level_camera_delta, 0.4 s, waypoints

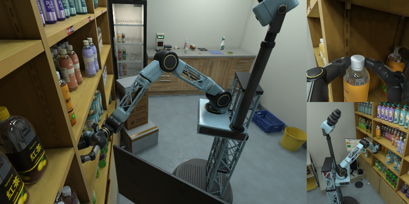R -331 618 514, -47 0 -88, -88 0 47, 23, tips 0 -25 175, 30 94 176, 0 21 177, -30 99 175. Base. Camera 1832, 2 52 85, 100 -3 0

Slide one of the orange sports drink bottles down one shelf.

R500507501500501500485t500524490i500500500m500464483r500500500
